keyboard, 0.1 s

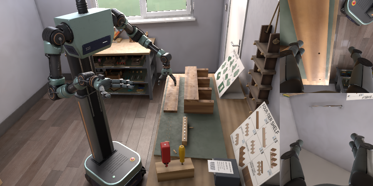R -135 471 840, 77 -1 -63, 63 11 77, 126, tips 0 -73 145, 12 71 147, -12 71 147. L 145 902 1645, 0 100 -1, -98 0 20, 121, tips 0 70 145, 12 -68 147, -12 -68 147. Base. Camera 1784, -5 51 86, 100 10 0

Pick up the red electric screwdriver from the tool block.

R> s1 L> s1 x1 B 10 -14 -0.6
